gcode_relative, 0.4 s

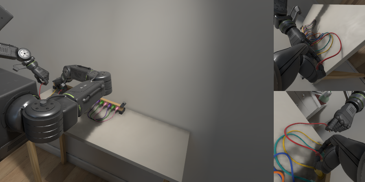R 537 151 39, 22 1 -97, 0 100 1, 2, tips 15 27 91, 15 47 92, 6 38 53, -9 36 47, -19 35 43. L 513 266 54, 22 1 -98, -5 100 0, 2, tips 15 -27 91, 16 -46 92, 6 -38 53, -9 -36 47, -19 -35 43. Base. Camera -201 -528 647, 84 23 -50, 35 -92 16

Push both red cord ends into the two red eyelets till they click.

T1 G91 G1 X0.7 Y0.2 Z-0.3 A0.0 B0.0 C0.0 S0.1
T1 M100 (thumb) -0.8 -3.0 1.2
T1 M100 (index) -0.4 2.8 1.3
T2 G91 G1 X0.2 Y0.0 Z-0.6 A0.0 B0.0 C0.0 S0.3
T2 M100 (thumb) -0.2 3.2 1.7
T2 M100 (index) -1.1 -3.5 2.0
